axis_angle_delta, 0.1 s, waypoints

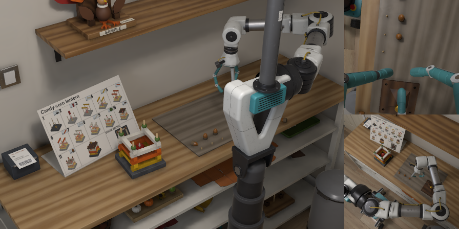R 467 -250 209, 3 1 -100, 95 -31 2, 34, tips 0 -23 199, 20 12 199, -20 12 199. Base. Camera -1100 1053 1482, 69 -45 -57, -54 -84 0

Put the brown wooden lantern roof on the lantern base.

position: 1.1 -7.6 -2.7; rotation: -0.18 -0.19 -0.96 1.3; thumb: 0.0 0.0 0.0; index: 0.0 0.0 0.0; middle: 0.0 0.0 0.0
base: 0.0 0.0 0.0
